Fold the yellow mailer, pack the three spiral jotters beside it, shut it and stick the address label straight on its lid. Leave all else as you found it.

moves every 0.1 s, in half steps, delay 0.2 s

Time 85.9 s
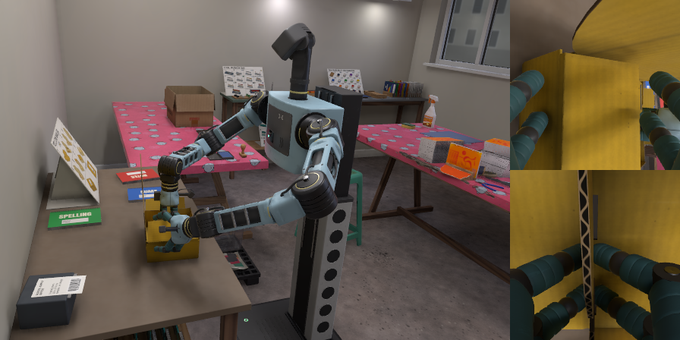C519 R430675585496600499529500404000t518491628i519504628m481504628r481492628e460618657 L438654528429547553484416553077t519547632i519455633m481453632r481545633e543594479

L498508511476500492500t500496499i500504499m500506499r500495499
L497506514469500491500t500495499i500505499m500507499r500495499
L499508513464500490500t500494499i500506499m500508499r500493499
L499510509460498490500t500493500i500508499m500509499r500492499
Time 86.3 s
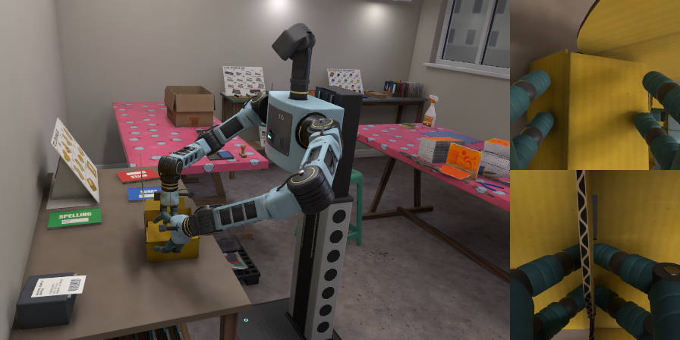C519 R430675585496600499529500404000t518491628i519504628m481504627r481492628e460618657 L438656528430552549482421559066t519542631i519460632m481459632r481540632e540590478

L499510503455496489500t500493500i500508499m500509499r500492499e393372556
L497512499451494489500t500493500i500508499m500509499r500492499e413404557
L499516496448494488500t500493499i500508499m500509499r500492499e432440552
L503522501448496488500t500493499i500507499m500509499r500492499e436464552
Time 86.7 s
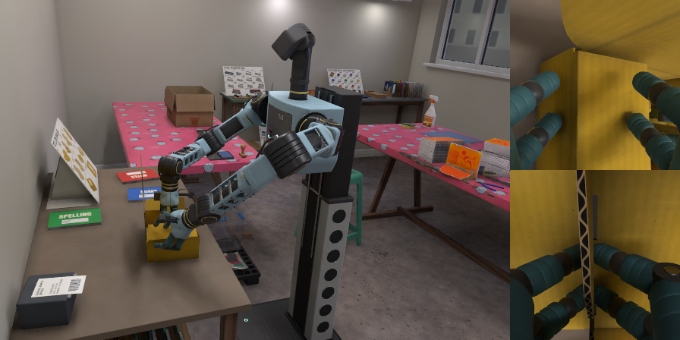C519 R430675585496600499529500404000t518491628i519504628m481504627r481492628e460618657 L438658530433565536479437574051t519534631i519467631m481466631r481533631e525571483

L504526505449496490500t500494499i500506499m500509499r500492499e440478551
L505530507448496494500t500494500i500506499m500508499r500492499e445498547
L505532507448494498500t500495500i500505499m500507499r500492499e451520540
L507532506449494500500t500496500i500505500m500506500r500493499e459532533
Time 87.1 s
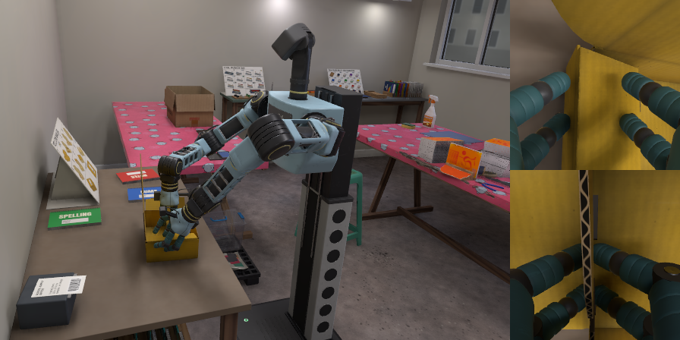C519 R430675585496600499529500404000t518491628i519504628m481504627r481492628e460618657 L437662530436575513474462589035t519526630i519475630m481474630r481527630e514563491

L508532503452496503500i500503500m500504500r500492499e464542529
L507524502459498505500t500496500i500504500m500504500r500492499e473546523
L507516502465498509500t500495499i500505499m500505499r500491499e483548513
L507512497472498511500t500495499i500506499m500506499r500490498e491546505
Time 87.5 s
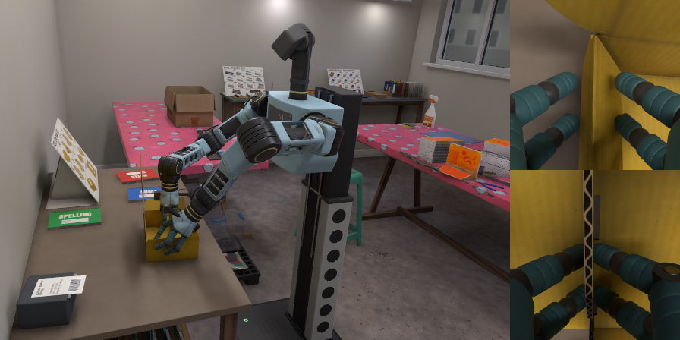C519 R430675585496600499529500404000t518491628i519504628m481504627r481492628e460618657 L438667530435576490471488595026t519522630i519480629m481480630r481523630e507567496

L509508495478498510500t500496499i500506498m500507498r500489498e496540501
L506506493484500508500t500495499i500508498m500508498r500488497e499526503
Lt500495499i500508498m500508498r500487497e497516503
L502504495494500500500t500495499i500508497m500508497r500485496
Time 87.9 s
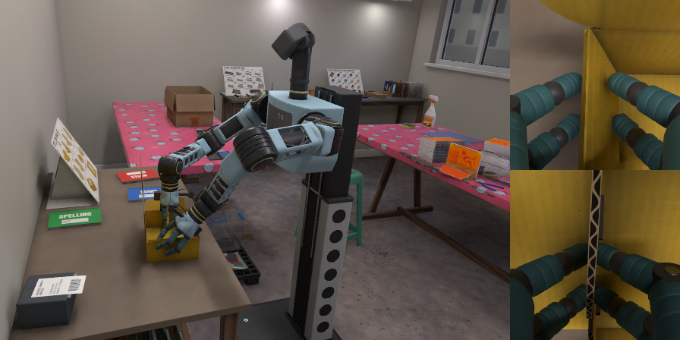C519 R430675585496600499529500404000t518491628i519504628m481504627r481492628e460618657 L439668530431569479471501596016t519516629i519484629m481484629r481521630e505574498

L503504497i500508497m500508497r500484496
L502504495503500501500t500497499i500509497m500509497r500483495
L504504494505500502500t500497498i500510496m500510496r500483494
Lt500496498i500511495m500511495r500482493
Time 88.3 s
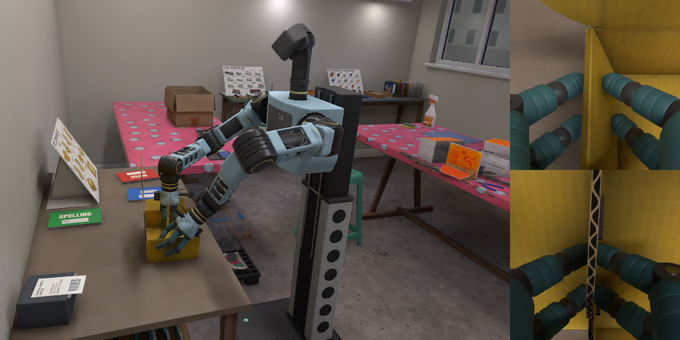C519 R430675585496600499529500404000t518491628i519504628m481504627r481492628e460618657 L439668530431568477471503596009t519512628i519486628m481487628r481519630e505575498

Lt500495498i500512495m500512495r500481493
Lt500494498i500512495m500512495r500480492
L503502497t500493497i500513494m500513494r500479491
Lt500492497i500513494m500514494r500478491
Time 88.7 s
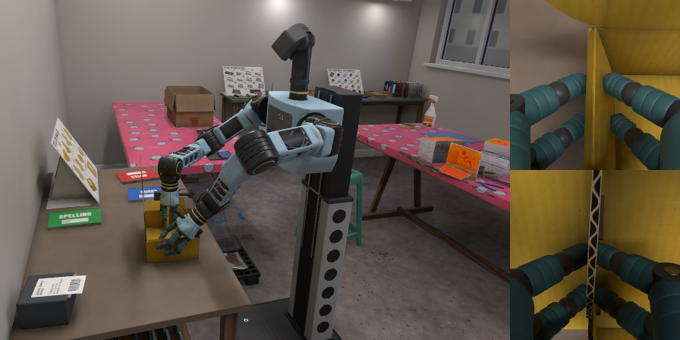C519 R430675585496600499529500404000t518491628i519504628m481504627r481492628e460618657 L439668529430568479471500596008t519512628i519488628m481488628r481519630e506575497

Lt500492496i500514493m500515493r500477490
Lt500491496i500516492m500516492r500476489
Lt500490496i500517492m500517492r500475489
Li500518491m500518491r500474488
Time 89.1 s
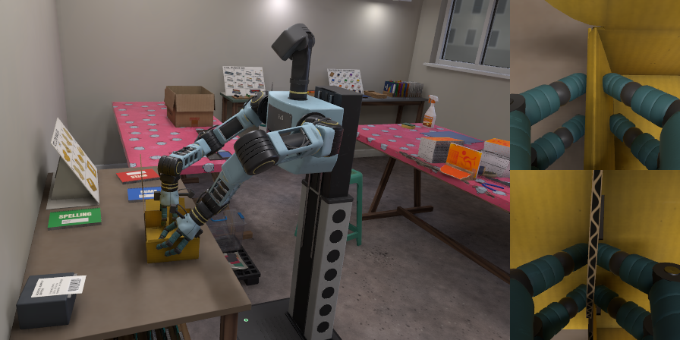C519 R430675585496600499529500404000t519491628i519504628m481504627r481492628e460618657 L439668529430568479471500596007t519512628i519489628m481489628r481518630e506575497

Lt500489495i500518490m500519490r500473487
Lt500488494i500519489m500520489r500472486
Li500520489m500521489r500471485
L502504499498500501500t500489495i500519490m500520490r500473486
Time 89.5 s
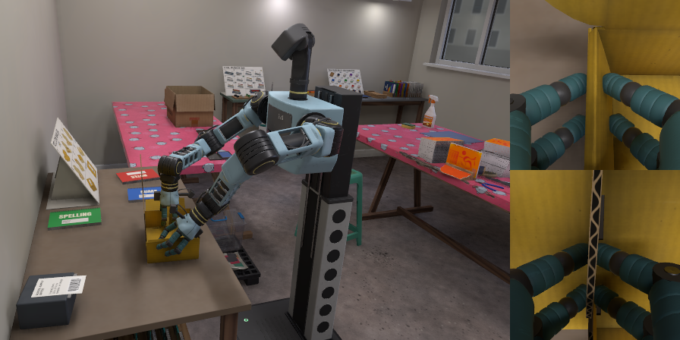C519 R430675585496600499529500404000t519491628i519504628m481504627r481492628e460618657 L439668529430568479471500596006t519511628i519489628m481489628r481518629e506575497

L503510501492500501500t500493497i500513494m500514494r500479491
L501516504490500502500t500496499i500508497m500509497r500484494
L501518504491500504500t500499499i500505498m500505498r500487495e496530506
L503520503493500505500t500501500i500503499m500503499r500490497
